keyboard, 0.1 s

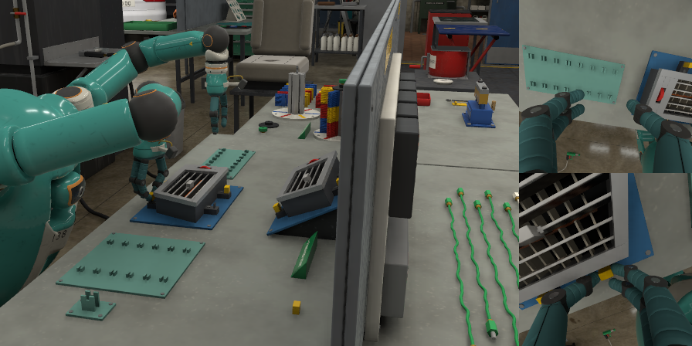R -263 510 1352, -6 100 -2, -56 -5 -82, 12, tips 0 -15 146, 12 15 147, -12 12 146. L -116 411 1622, 0 100 0, -10 0 -99, 60, tips 0 39 145, 12 -38 147, -12 -38 147. Base. Camera 554, 0 32 95, 100 0 0

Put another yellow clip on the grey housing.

R> x12
